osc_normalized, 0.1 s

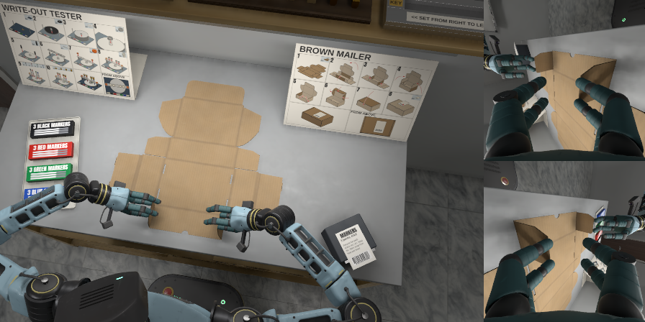R 359 -103 926, 0 80 -60, 0 60 80, 42, tips 18 -24 129, 19 34 131, -19 34 131, -19 -23 129. L 359 102 926, 0 -80 -60, 0 60 -80, 41, tips 18 23 129, 19 -34 131, -19 -34 131, -19 23 129. Base. Camera 122 -240 2165, 33 7 -94, 17 -99 -2

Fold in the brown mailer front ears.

[0.002, 0.058, -0.029, 0.022, -0.003, 0.000, 0.02, 0.000, 0.000, 0.000, 0.000, 0.000, 0.000, 0.000, 0.000, 0.000, 0.000, 0.000, 0.000, 0.000, -0.056, -0.030, -0.033, 0.002, -0.013, 0.02, 0.000, 0.000, 0.000, 0.000, 0.000, 0.000, 0.000, 0.000, 0.000, 0.000, 0.000, 0.000, 0.000, 0.000, 0.000]
